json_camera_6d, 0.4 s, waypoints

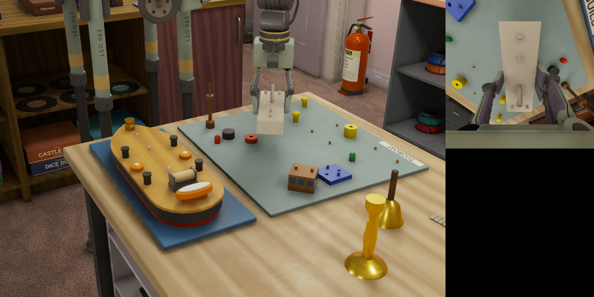R 109 -99 1242, 0 89 46, -99 -5 10, 55. Base. Camera 587, 0 -89 -46
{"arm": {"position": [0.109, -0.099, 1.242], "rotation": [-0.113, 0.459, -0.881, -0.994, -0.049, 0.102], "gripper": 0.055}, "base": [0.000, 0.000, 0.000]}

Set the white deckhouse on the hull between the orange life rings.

{"arm": {"position": [0.067, -0.099, 1.209], "rotation": [-0.535, 0.384, -0.753, -0.845, -0.248, 0.474], "gripper": 0.045}, "base": [0.000, 0.000, 0.000]}
